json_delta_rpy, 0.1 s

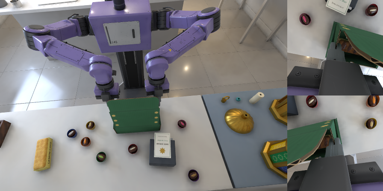R 570 -57 196, 28 -1 -96, -4 -100 0, 2. L 566 152 196, 28 2 -96, 8 -100 0, 2. Base. Camera 885 91 777, -53 0 -85, 7 100 -4

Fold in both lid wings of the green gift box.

{"right": {"position": {"x": -7.1, "y": -0.9, "z": -5.7}, "rotation": {"roll": -0.2, "pitch": -4.0, "yaw": 0.6}, "grip": 0.00}, "left": {"position": {"x": -6.2, "y": 0.2, "z": -4.9}, "rotation": {"roll": 0.3, "pitch": -4.3, "yaw": -0.5}, "grip": 0.00}}
